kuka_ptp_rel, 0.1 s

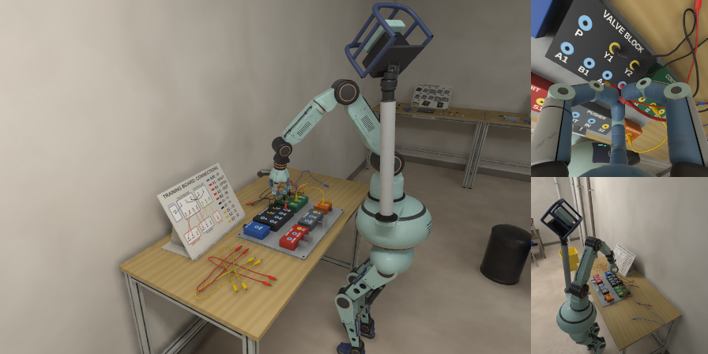R joints -36 24 109 -21 41 131, 404 248 968, 14 -11 -98, 18 -97 13, 7, tips 0 -10 130, 11 5 133, -12 5 133. Torso joints 290. Base. Camera -302 1486 1661, 49 -78 -39, -85 -53 0

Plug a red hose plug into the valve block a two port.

PTP_REL {A1 -2.08, A2 1.30, A3 -0.87, A4 -4.36, A5 3.40, A6 3.92}
GRIP(0.0)
SET_index({index_x -1.0, index_y 0.0, index_z -0.6})
